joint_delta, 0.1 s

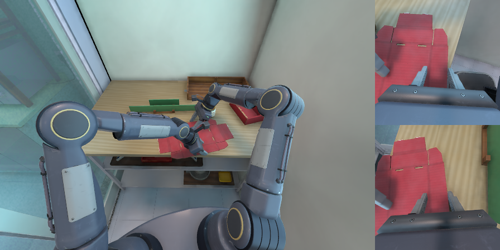R joints 17 47 18 73 -1 65 -93, 566 -174 18, -4 53 -85, 100 0 -4, 52. L joints -22 51 23 98 -24 26 -35, 404 -180 17, 5 -53 -85, -100 0 -5, 52. Torso joints 396. Base. Camera 50 -19 608, 65 -15 -74, -23 -97 0

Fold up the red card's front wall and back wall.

R512461510555504468485491 L529511529453521557479490 B500500500
